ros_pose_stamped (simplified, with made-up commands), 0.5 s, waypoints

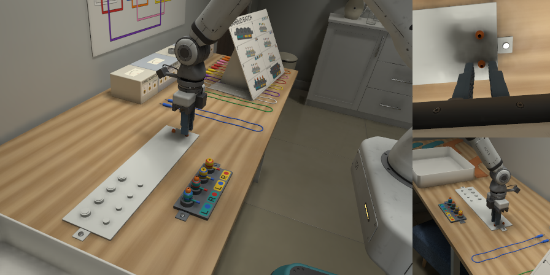R 604 -114 31, 0 0 -100, -8 -100 0, 20. Base. Camera 375 597 464, 20 -83 -52, -95 -29 10
pose: {position: {x: 0.6039, y: -0.1135, z: 0.0310}, orientation: {x: 0.999, y: -0.041, z: -0.001, w: 0.002}}
gripper: {position: 0.0196}
base: {forward: 0.0000, left: 0.0000, turn_left: 0.000}

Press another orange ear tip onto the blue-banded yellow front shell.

pose: {position: {x: 0.6031, y: -0.1138, z: 0.0175}, orientation: {x: 0.999, y: -0.041, z: 0.000, w: 0.002}}
base: {forward: 0.0002, left: 0.0000, turn_left: 0.000}
